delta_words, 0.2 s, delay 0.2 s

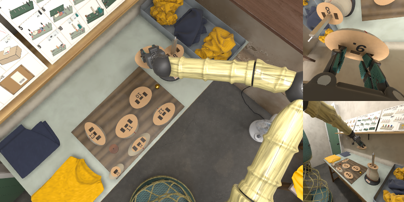R -16 1026 512, -25 74 62, -93 0 -37, 47. Base. Camera 1452, -1 97 26, 100 1 0

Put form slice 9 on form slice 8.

R right 83 up 14 away 75 ccw 13 close 9 B500500500
